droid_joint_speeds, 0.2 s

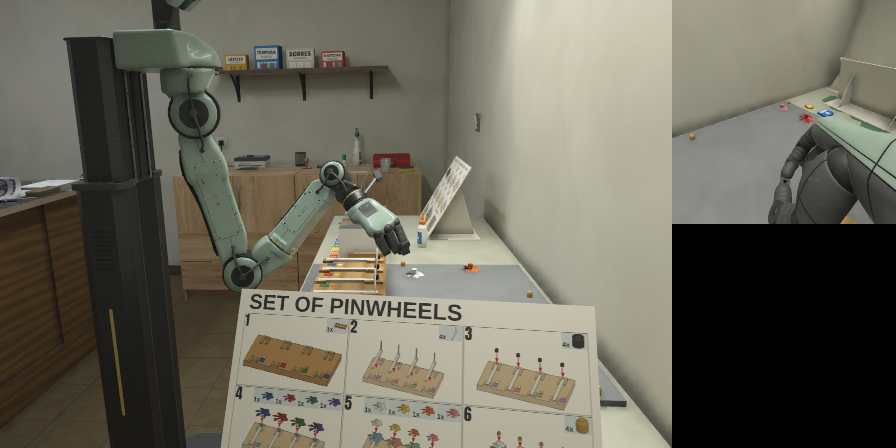R joints -14 7 132 -37 -102 70, 571 -3 127, 45 11 -89, 36 -93 7, 1, tips 23 41 128, 24 68 131, 8 54 76, -14 51 68. Torso joints 566. Base. Camera 476 -1281 498, -5 97 -22, 100 5 -2

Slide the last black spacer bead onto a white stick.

[0.19, -0.34, 0.46, -0.01, -0.09, -0.09, 1.00, 0.000, 0.000, 0.000, 0.000, 0.000, 0.000, 0.000, 0.000, 0.000, 0.000, 0.000, 0.000, 0.000, 0.000, 0.000, 0.00]
